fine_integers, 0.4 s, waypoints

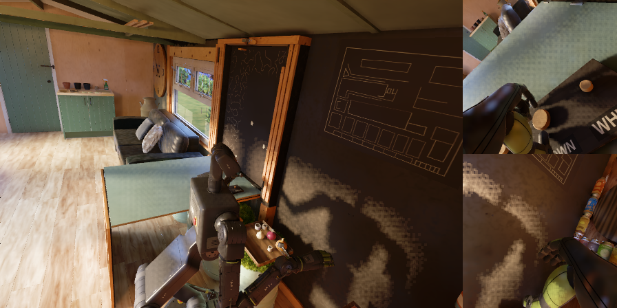R 488 -281 930, 77 7 -63, 63 -19 75, 70, tips 15 4 124, 21 89 125, 4 90 125, -12 90 122, -28 92 108. L 350 715 751, -1 0 -100, 16 -99 0, 28, tips 16 -17 107, 16 -77 108, 6 -44 69, -10 -41 60, -22 -40 55. Base. Camera -279 -902 1761, 35 86 -37, 94 -33 11
48830,-28093,93045,18736,15982,9551,7036,1485,426,12408,2087,8940,12521,383,8982,12520,-1240,8988,12153,-2790,9153,10844,34999,71548,75050,-31279,-2473,212,2830,1616,-1716,10680,1607,-7664,10778,628,-4426,6899,-1004,-4113,6020,-2182,-4035,5465,0,0,0

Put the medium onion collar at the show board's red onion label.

48824,-28104,93047,18743,15977,9567,6981,1480,375,12415,2086,8958,12520,384,8923,12594,-1243,8970,12153,-2785,9126,10884,35430,69090,81245,-31276,-2475,210,2645,1581,-1801,10680,1629,-7648,10764,629,-4312,7386,-994,-3986,6616,-2082,-3981,5859,5,-4,0
